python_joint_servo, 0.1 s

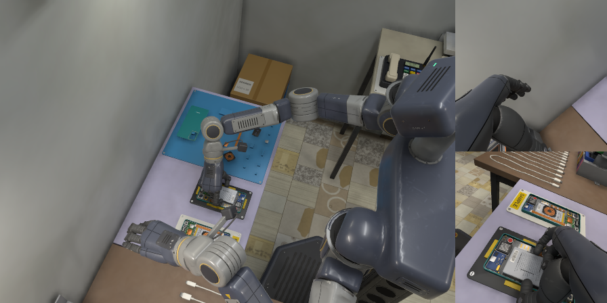R joints 2 61 -71 47 94 -81 -55, 455 60 833, -32 -12 -94, -16 98 -7, 27, tips 16 18 107, 17 76 108, 6 44 64, -10 42 58, -22 42 52. L joints 92 85 -57 111 82 -73 17, 452 390 1157, 26 0 -97, -97 0 -26, 96, tips 15 12 123, 21 -106 124, 4 -106 125, -12 -107 122, -28 -104 102. Torso joints 585. Base. Camera 195 613 2029, 23 -50 -84, -88 -48 4
right.servo_j([0.040, 1.069, -1.232, 0.825, 1.641, -1.407, -0.969])
right.gripper.move(0.027)
right.move_thumb(0.016, 0.018, 0.107)
right.move_index(0.017, 0.076, 0.108)
right.move_middle(0.006, 0.044, 0.064)
right.move_ring(-0.010, 0.042, 0.058)
right.move_little(-0.022, 0.042, 0.052)
left.servo_j([1.602, 1.490, -0.991, 1.929, 1.428, -1.273, 0.298])
left.gripper.move(0.096)
left.move_thumb(0.015, 0.012, 0.123)
left.move_index(0.021, -0.106, 0.124)
left.move_middle(0.004, -0.106, 0.125)
left.move_ring(-0.012, -0.107, 0.122)
left.move_little(-0.028, -0.104, 0.102)
torso.move(0.585)
base.move(0.000, 0.000, 0.000)

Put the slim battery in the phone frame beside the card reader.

right.servo_j([0.036, 1.065, -1.231, 0.812, 1.640, -1.404, -0.979])
right.gripper.move(0.011)
right.move_thumb(0.017, 0.022, 0.106)
right.move_index(0.017, 0.071, 0.107)
right.move_ring(-0.011, 0.042, 0.058)
right.move_little(-0.021, 0.041, 0.053)
